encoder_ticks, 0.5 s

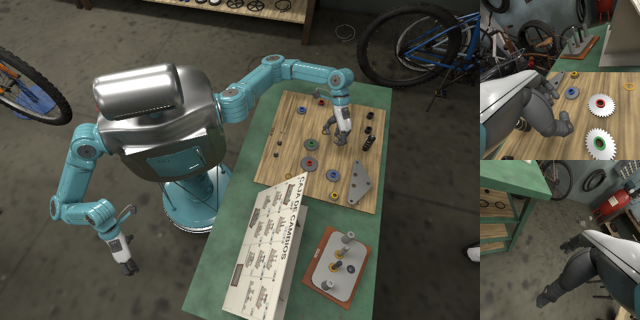R joints 31 42 -22 144 31 -107 48, 425 -226 17, -10 0 -100, 100 0 -10, 96, tips 15 -12 123, 21 106 124, 4 106 125. L joints 126 140 -89 109 105 -78 -13, 240 578 115, 7 -28 -96, -98 -22 -1, 18, tips 17 -24 107, 17 -69 108, 6 -43 74. Torso joints 170. Base. Camera 740 138 1026, -49 8 -87, 26 96 -6
2403,2523,1793,3685,2401,831,2589,96,15,-12,123,21,106,124,4,106,125,3485,3641,1039,3291,3241,1162,1900,18,17,-24,107,17,-69,108,6,-43,74,170,0,0,2048

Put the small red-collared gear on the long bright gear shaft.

2403,2523,1792,3684,2400,832,2589,96,15,-12,123,21,106,124,4,106,125,3467,3692,1073,3057,3325,1000,1585,18,16,-24,106,17,-69,108,6,-44,75,170,0,0,2048
